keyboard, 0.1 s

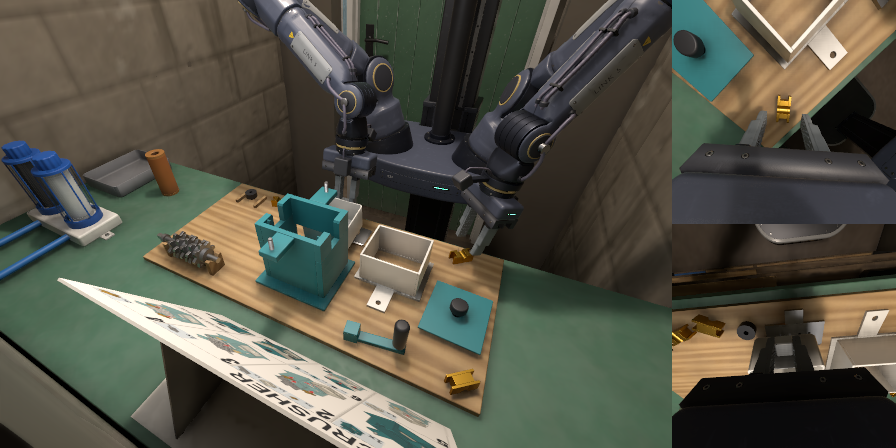R 12 435 612, -10 98 -19, 89 0 -46, 23. L 264 447 487, -17 99 -3, -20 0 98, 48. Camera 513, -1 63 77, 100 2 0

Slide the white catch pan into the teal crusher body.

R> s1 x23
